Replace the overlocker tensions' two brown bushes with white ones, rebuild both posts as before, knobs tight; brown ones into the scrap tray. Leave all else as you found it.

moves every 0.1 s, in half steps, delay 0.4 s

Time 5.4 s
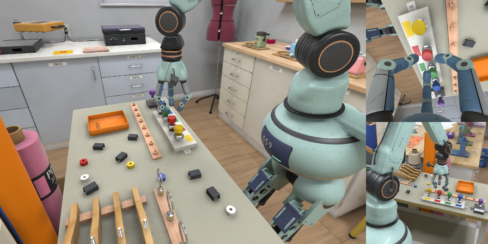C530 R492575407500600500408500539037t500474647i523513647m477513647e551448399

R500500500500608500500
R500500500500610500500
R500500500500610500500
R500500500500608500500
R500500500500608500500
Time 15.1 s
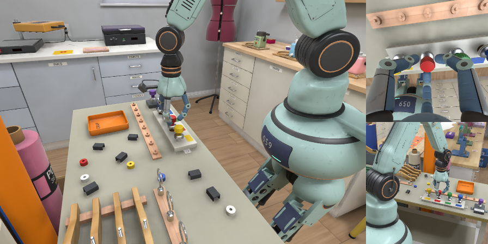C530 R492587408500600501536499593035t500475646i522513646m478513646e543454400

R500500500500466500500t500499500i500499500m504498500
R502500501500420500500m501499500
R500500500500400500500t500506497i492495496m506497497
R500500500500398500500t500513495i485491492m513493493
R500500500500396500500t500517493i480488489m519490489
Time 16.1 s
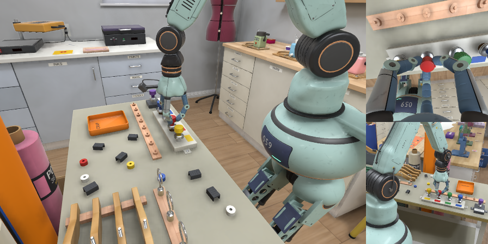C530 R492587408500600500529500596022t500481646i516511646m484508646e543454400

R500498500500398500500
R500500500500398500500i483486489m520493489
R498498499500398500500
R498498499500398500500
R499500497502398501500
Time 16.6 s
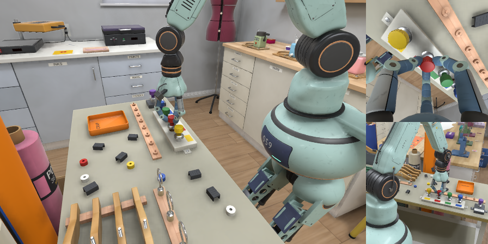C530 R492587408500600501437499578021t500482646i515511646m484507646e543454400

R501498498502398501500
R501498498500396500500
R501500498500396500500
R501498498500398500500m520494489
R501498498501398498500
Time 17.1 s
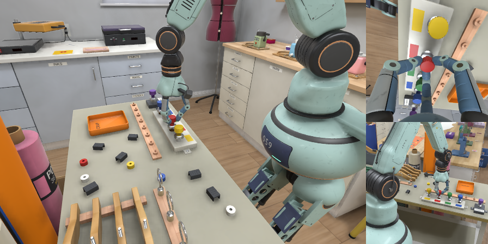C530 R492587408500600501402500483021t500482646i516510646m484508646e543454400

R501500498503398499500
R502500496502398501500
R503498497500398500500
R503498499500398500500
R503500499500396500500
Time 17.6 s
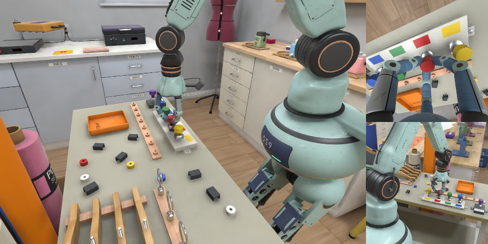C530 R492587408500600500459500409021t500482646i516510646m484508646e543454400

R503498499500396500500t500511495i486490493m515495493
R503498499500398500500t500504499i495497498m505499498
R503500499500406500500t500499500i501500500m499501500
R503500499500440500500t500497500i503501500m497502500
R502500501500478500500t500496500i504502500m497503500
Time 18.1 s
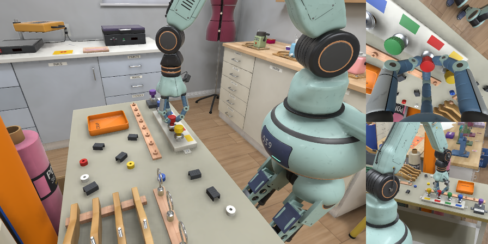C530 R492587408500600501544501410021t500482646i516510646m484508646e543454400

hold
R500500500m498501500
Rt500498500m498501500
Ri501500500m498502500
Ri501500500
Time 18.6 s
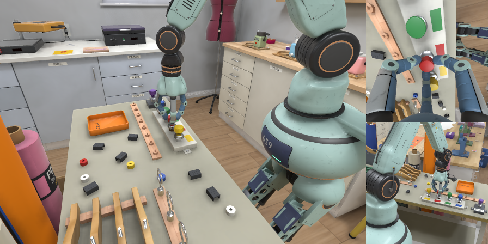C530 R492586408500600500593501464026t500479647i518511646m482509646e543454400

R500502500
Ri501500500
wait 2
R500500500500546500500
R500500500500592500500
R500500500500608500500
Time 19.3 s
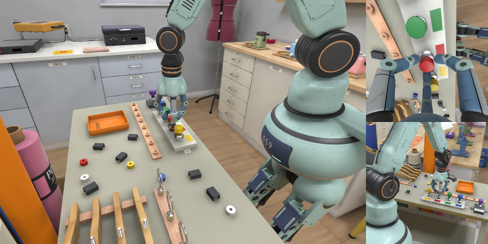C530 R492587408499600500593501464034t500475647i522513647m478512646e543454400

R500500500500608500500
R500500500498610499500
R500500500498610499500
R500500500500610500500
R500500500500610500500
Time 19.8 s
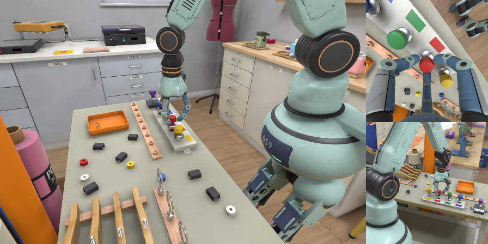C530 R492587408499600501561501421034t500475647i522513647m478512646e543454400

R500500500500608500500
R500500500500608500500
R498500499500610500500
R500500500499610502500
R500500500499610502500
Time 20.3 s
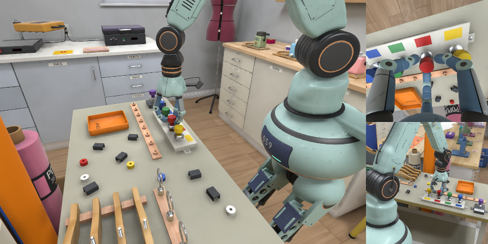C530 R492587408500600501454501411034t500475647i522513647m478512646e543454400

R500500500498608499500
R500500500498608499500
R500500500500608500500
R500500500500610500500
R500500500499610502500
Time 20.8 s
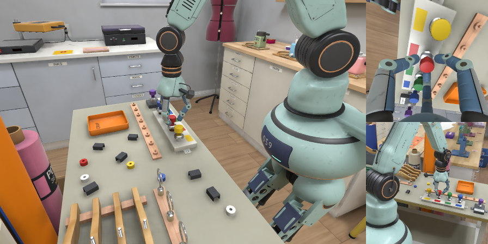C530 R492587408500600501400500496034t500475647i522513647m478512646e543454400

R500500500499608502500
R500500500500610500500
R500500500500610500500
R500500500500610500500
R500500500500610500500
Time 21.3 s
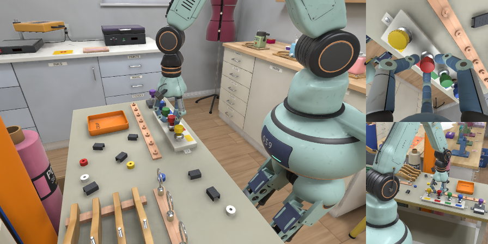C530 R492587408500600501445499583034t500475647i522513647m478512646e543454400

R500500500499608502500
R500500500499610502500
R500500500500608500500t500505500i496497500m504498500
R500500500498608499500
R500500500500602500500t500505500i495497500
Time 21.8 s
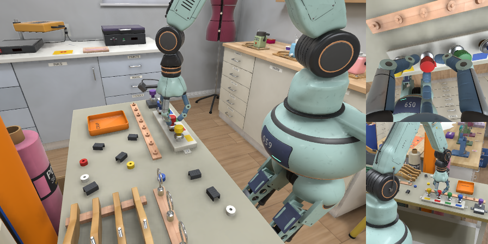C530 R492587408500600501544499590034t500475647i522513647m478512646e542454400

R500500500500566500500t500505500i495498500m504498500
R500500500500520500500t500500499i495498500
R500500500500462500500t500500499i499500499m504498500
R500500500500414500500t500503499i497498499m501500500
R500500500500394500500t500509497i491494495m508497496
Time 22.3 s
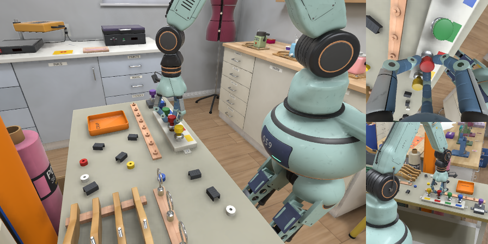C530 R492587408500600501599500514026t500479647i518510647m482510646e543454400

R500500500500390500500t500514495i483490491m515492492
R500500500500390500500t500517493i479487488m519490489
R500500500500388500500i480487488
R500500500500392500500t500515493
R500500500500390500500i481486488m519492489
